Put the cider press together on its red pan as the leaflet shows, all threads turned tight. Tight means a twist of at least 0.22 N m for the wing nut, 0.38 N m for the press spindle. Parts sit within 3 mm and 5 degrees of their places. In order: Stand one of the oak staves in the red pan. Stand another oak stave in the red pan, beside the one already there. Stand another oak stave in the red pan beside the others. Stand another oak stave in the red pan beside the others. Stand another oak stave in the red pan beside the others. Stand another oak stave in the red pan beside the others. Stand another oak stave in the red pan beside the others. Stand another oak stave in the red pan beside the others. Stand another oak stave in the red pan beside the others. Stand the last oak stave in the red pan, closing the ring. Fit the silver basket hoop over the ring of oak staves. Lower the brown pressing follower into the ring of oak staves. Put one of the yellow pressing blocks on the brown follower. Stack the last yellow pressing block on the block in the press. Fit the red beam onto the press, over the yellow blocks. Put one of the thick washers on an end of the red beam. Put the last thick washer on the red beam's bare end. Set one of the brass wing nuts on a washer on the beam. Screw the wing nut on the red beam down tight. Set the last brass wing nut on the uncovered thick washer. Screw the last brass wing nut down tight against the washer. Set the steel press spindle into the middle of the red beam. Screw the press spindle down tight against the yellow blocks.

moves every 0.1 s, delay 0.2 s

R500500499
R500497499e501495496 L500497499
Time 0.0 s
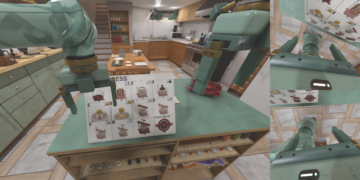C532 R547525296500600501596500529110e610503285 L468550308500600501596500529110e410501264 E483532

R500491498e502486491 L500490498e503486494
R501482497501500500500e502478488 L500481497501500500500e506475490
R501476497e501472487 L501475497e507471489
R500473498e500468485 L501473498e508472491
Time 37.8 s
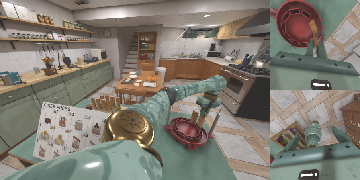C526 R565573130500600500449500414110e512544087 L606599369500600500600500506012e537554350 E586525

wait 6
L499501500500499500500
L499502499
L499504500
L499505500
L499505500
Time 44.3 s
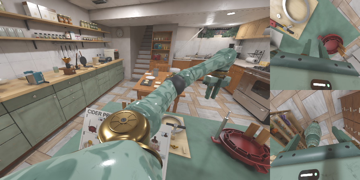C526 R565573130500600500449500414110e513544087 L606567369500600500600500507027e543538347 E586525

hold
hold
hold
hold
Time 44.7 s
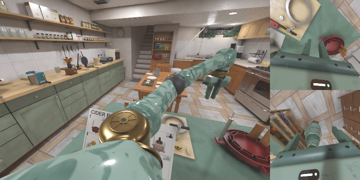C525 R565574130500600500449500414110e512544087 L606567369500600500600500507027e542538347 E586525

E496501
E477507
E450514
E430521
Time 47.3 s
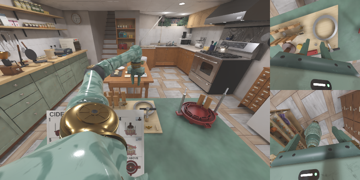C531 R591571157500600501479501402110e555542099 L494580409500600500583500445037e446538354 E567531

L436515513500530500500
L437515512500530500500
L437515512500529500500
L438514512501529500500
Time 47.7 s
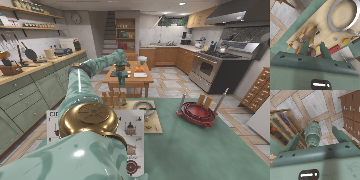C531 R591571156500600501479501402110e555542099 L464588415500600499548499412037e435536349 E567531

L444513512501526500500
L451511510501523501500
L465508508501517501500
L476505505500512501500
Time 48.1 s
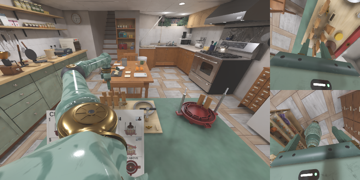C531 R591571156500600501479501402110e555542099 L443593419501600499517499401037e433538348 E567531

L488502503500507501500
L496501502
hold
L500500500
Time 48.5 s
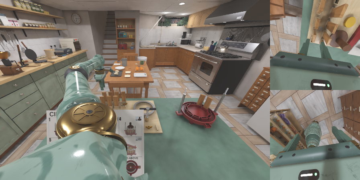C531 R591571156500600501479500402110e555542099 L434595421500600499501499400037e435539349 E567531

hold
hold
L499508500
L499517501
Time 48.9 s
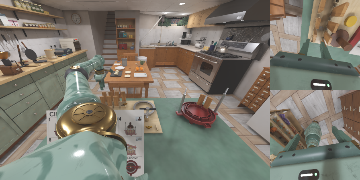C531 R591571156500600500479500402110e555542099 L434595421500600500501500400037e435539349 E567531

L498527501
L498533501
L499530500
L500521500
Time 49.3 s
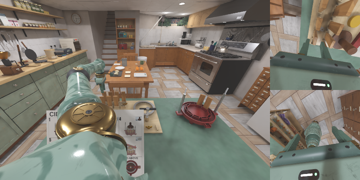C531 R591571156500600500479500402110e555542099 L433606421500600499501499400037e437542350 E567531

L499510500
hold
hold
L500500499500501500464
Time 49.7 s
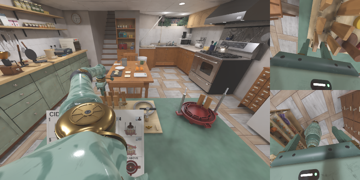C531 R591571156500600500479500402110e555542099 L433612421500600500501500400037e438543351 E567531

hold
hold
hold
hold
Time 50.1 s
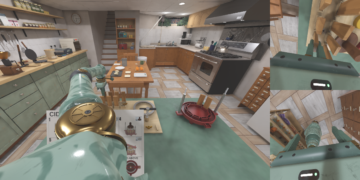C531 R591571156500600500479500402110e555542099 L433612421500600500500500400012e438543350 E567531

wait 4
L499500499
hold
hold
L499492500
L499482500
L500469499
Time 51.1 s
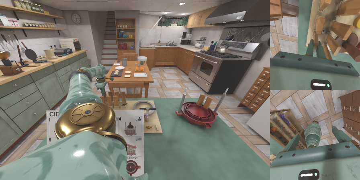C531 R591571156500600500479500402110e555542099 L433612421500600500500500400012e437543350 E567531

L500458499
L501448500e498492498
L500443500e503492501
L500445500
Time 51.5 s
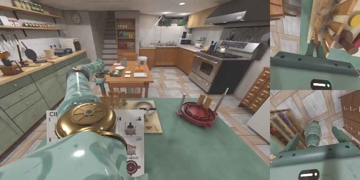C531 R591571156500600500479500402110e555542099 L433597421500600500500500400012e435539349 E567531

L500453500
L500466500
L501478500
L501489500
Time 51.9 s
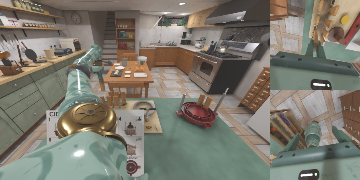C531 R591571156500600500479500402110e555542099 L433574421500600500501500400012e439536351 E567531

hold
hold
L500500500
hold
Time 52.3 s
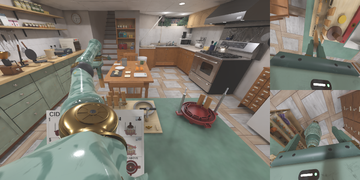C531 R591571156500600500479500402110e555542099 L433572421500600499501499400012e441535352 E567531

B502499500
B506498500
B511496500
B516493500
B520491501
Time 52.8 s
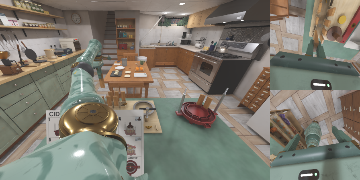C531 R591571156500600500479501402110e557542099 L433572421500600499501499400012e442535352 E567531

B524490501
B528489501
B531488501
B533487501
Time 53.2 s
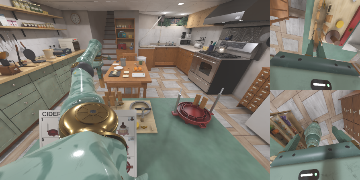C531 R591571157500600501479501402110e557542100 L433572421500600500501500400012e443535352 E567531

B535485500
B537485501
B537485501
B537485501
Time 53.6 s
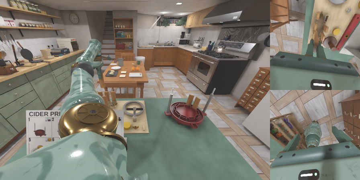C531 R591571156500600500479500402110e558542099 L433572421500600499501499400012e443535352 E567531

B536485501
B534486501
B532487500
B530488500
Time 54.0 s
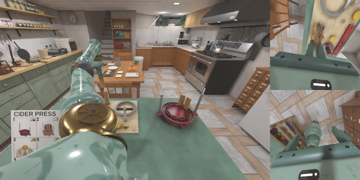C531 R591571156500600500479500402110e557542099 L433572421500600499501499400012e443535352 E567531

B527490501
B523491501
B518492500
B514494500
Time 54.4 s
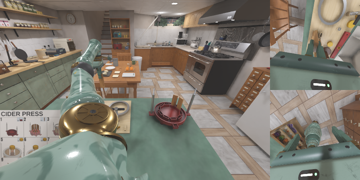C531 R591571156500600500479500402110e556542099 L433572421500600499501499400012e442535352 E567531

B509497500
B504498500
hold
hold
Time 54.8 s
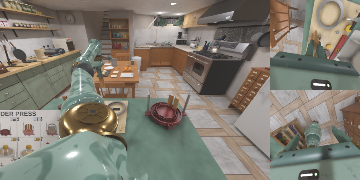C531 R591571157500600500479500402110e555542099 L433572421500600499501499400012e441535352 E567531

hold
hold
hold
hold
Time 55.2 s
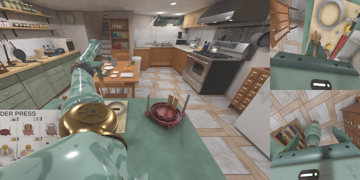C531 R591571156500600500479500402110e555542099 L433572421500600499501499400012e441535352 E567531

E501500
E514498
E537494
E560489
E567488
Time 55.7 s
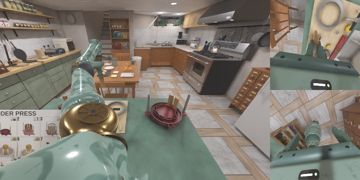C531 R589571154500600500476500403110e552542098 L438572423500600499498499400012e444535353 E569530

E552490
hold
hold
hold
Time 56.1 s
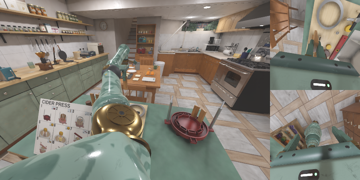C528 R568572133500600500452500412110e518543088 L490573431500600500473499404012e478536362 E584528

hold
hold
hold
L508501496
L518502491
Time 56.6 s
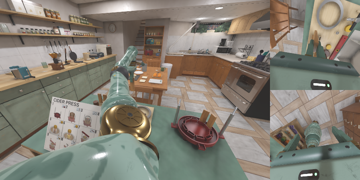C528 R567572132500600500451500413110e516543088 L493573431500600500471499404012e480536363 E584528

L531505485
L542507479
L551509474
L557510471
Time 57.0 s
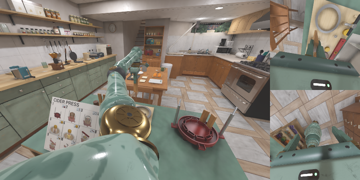C528 R567572132500600500451500413110e516543088 L505575426499600500471500404012e476537362 E584528

L560511470
L562511470
L562510470
L562510470
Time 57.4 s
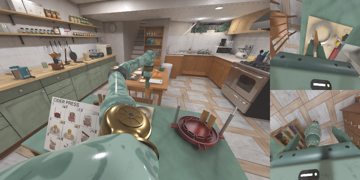C528 R567572132500600500451500413110e516543088 L529579414499600500471500404012e480538363 E584528

L561510471
L561510471
L560510471
L560510471e544511495
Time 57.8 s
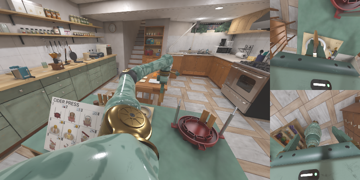C528 R567572132500600500451500413110e516543088 L554584402499600500471500404012e495543364 E584528

L560510471
L561509471
L560511471500501499500
L559510472
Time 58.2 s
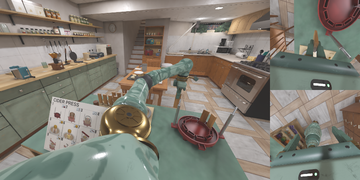C528 R567572132500600500451500413110e516543088 L580588390499600499471499404012e516547360 E584528

L553510474
L546511478
L528515487
L510517496
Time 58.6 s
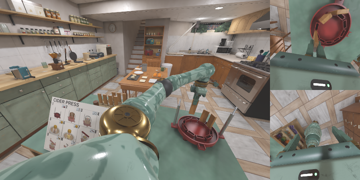C528 R567572132500600500451500413110e516543088 L602593379499600499471499404012e537549350 E584528

L500512501
hold
hold
hold
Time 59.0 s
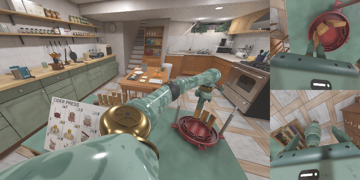C528 R567572132500600500451500413110e516543088 L605597378500600499471500404012e540551348 E584528

hold
hold
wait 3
L499500500
L497502501
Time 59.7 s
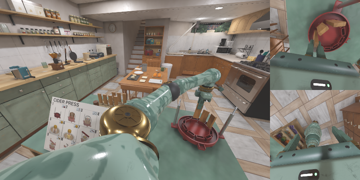C528 R567572132500600500451500413110e516543088 L605597378500600499471500404012e540551348 E584528

L495503501
L496504501
L498504501
L499505500
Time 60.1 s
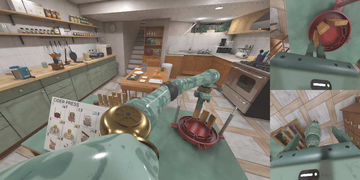C528 R567572132500600500451500413110e516543088 L604599378500600500471500404012e538552349 E584528

L499505500
L499505500
L500505500
L500505500
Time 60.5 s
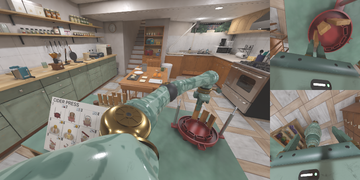C528 R567572132500600500451500413110e516543088 L604601378500600499471499404012e538553349 E584528

L500505500
L499505500
L499505500
L499505500
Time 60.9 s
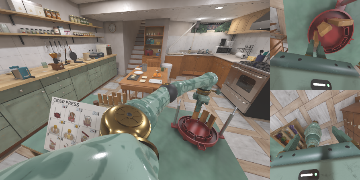C528 R567572132500600500451500413110e516543088 L604604378500600499471499404012e538554349 E584528

L500505500
L500505500
L500505500
L500505500
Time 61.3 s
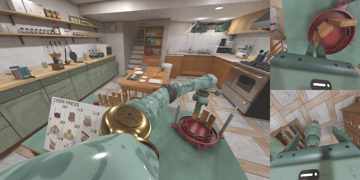C528 R567572132500600500451500413110e516543088 L604606378500600499471499404012e538555349 E584528

L500508500
L500500500
hold
hold
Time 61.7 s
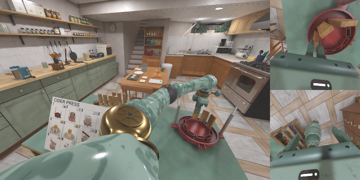C528 R567573132500600500451500413110e516543088 L604606378500600500471500404012e538555349 E584528

hold
hold
hold
L500500500500500500515
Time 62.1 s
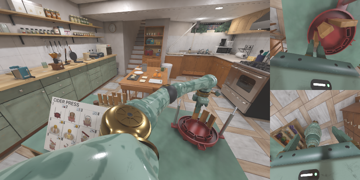C528 R567572132500600500451500413110e516543088 L604606378500600500471500404012e538555349 E584528

hold
hold
hold
L499497500
L499489500
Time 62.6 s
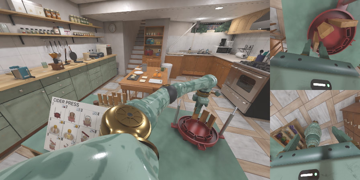C528 R567572132500600500451500413110e516543088 L604606378500600500471500404027e538555349 E584528

L499481500
L499474500
L494473502
L478477507
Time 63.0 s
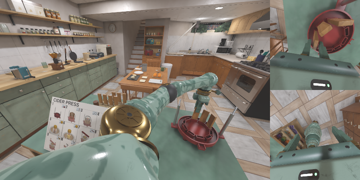C528 R567572132500600500451500413110e516543088 L604601378500600500471500404027e537552349 E584528

L460485513
L445494519
L437499521
L434502521
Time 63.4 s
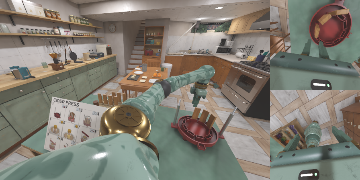C528 R567572132500600500451500413110e516543088 L593593382501600500471500404027e522550358 E584528

L433502521499500501510
L433502521
L433502521
L434502521
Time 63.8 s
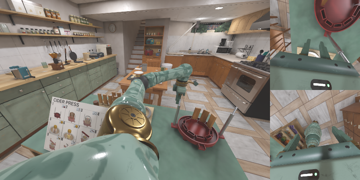C528 R567572132500600501451500413110e516543088 L566593391500600500471501404037e496544364 E584528

L434501522e452477493
L434501522e456481490
L434502521e459485488
L434502521e464487487
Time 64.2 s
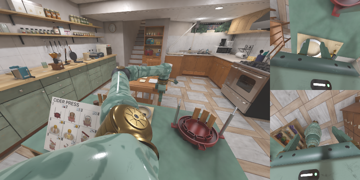C528 R567572132500600501451501413110e516544088 L538594400500600500471500404037e475534361 E584528

L434501522e467491486
L435501522e472495487
L435501522e475500488
L435502522
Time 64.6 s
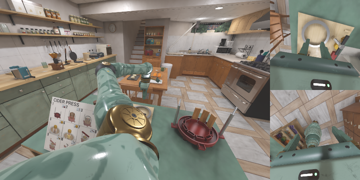C528 R567572132500600501451501413110e516543088 L511595409500600500470500404037e461530356 E584528

L435502521
L436501521
L438501521
L444501519
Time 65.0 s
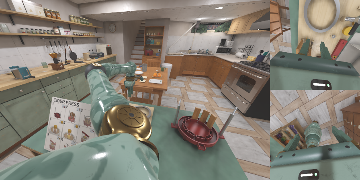C528 R567572132500600501451501413110e516543088 L484596418500600499470499404037e454532353 E584528

L453501516501500500500
L465500512
L477500508
L489500505
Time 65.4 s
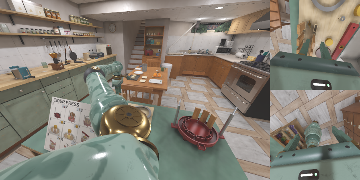C528 R567572132500600501451501413110e516544088 L460597425501600499470500404037e454537354 E584528

L496500503
hold
L500499500
hold
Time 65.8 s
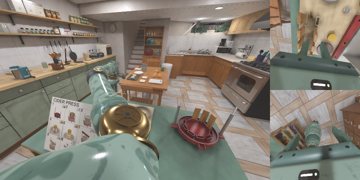C528 R567572132500600500451500413110e516543088 L457597426501600500470500404037e456538354 E584528

hold
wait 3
L501500500
hold
hold
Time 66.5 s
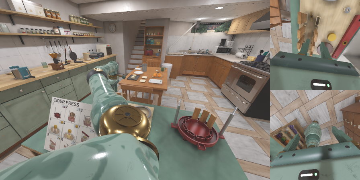C528 R567572132500600500451500413110e516543088 L457597426500600500471500404037e456537354 E584528

L500499500
hold
L500505500
L501514499
L501525499
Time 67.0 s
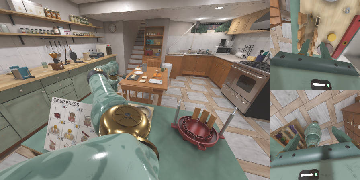C528 R567572132500600500451500413110e516543088 L457598427500600500471500404037e456538355 E584528

L501533498
L501531499
L500524500
L499513500
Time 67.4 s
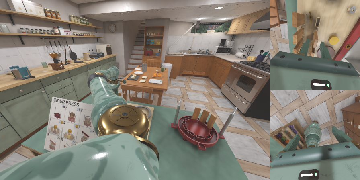C528 R567572132500600500451500413110e516543088 L458610426500600500470500404037e456543355 E584528

hold
L499500500
L500500500500500500464
hold
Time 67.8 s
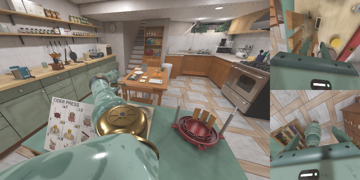C528 R567572132500600500451500413110e516543088 L458613426500600500470500404037e456545355 E584528

hold
hold
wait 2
L500491500
L500481500
